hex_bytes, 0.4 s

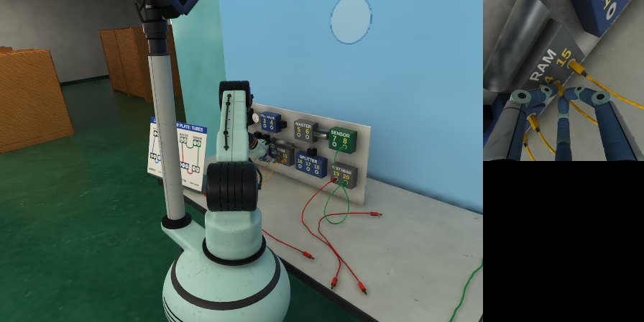R 106 627 1384, 61 70 37, -45 69 -56, 9, tips 0 -19 147, 9 5 142, -8 4 142. Base. Camera 738, -3 41 91, 100 7 0

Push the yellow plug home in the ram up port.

80487C791800800800E2F8008008008008008008008008008058007FC
